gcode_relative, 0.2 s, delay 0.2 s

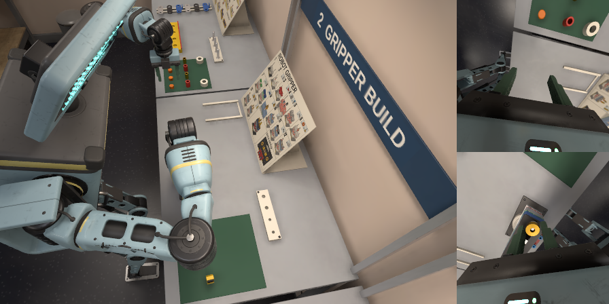R 365 -63 155, 0 -1 -100, -73 -68 0, 32. L 328 398 169, 1 -1 -100, 100 0 1, 64. Base. Camera 384 -565 971, 13 56 -82, 98 -18 3

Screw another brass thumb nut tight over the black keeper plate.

T1 G91 G1 X0.1 Y-0.2 Z-0.2 A-0.2 B0.3 C24.0 S31.6
